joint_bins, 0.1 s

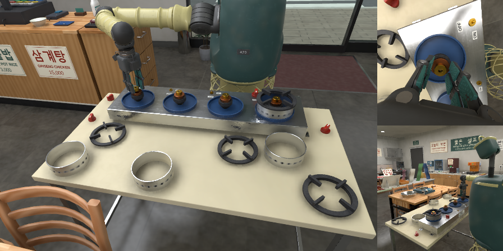R joints 135 87 53 129 -83 -95 165, 505 -450 147, -1 1 -100, -83 56 1, 37. Torso joints 526. Base. Camera 1365 30 665, -75 -22 -62, -23 97 -6

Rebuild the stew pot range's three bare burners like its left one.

128 128 128 128 128 128 96 85 128 128 128 128
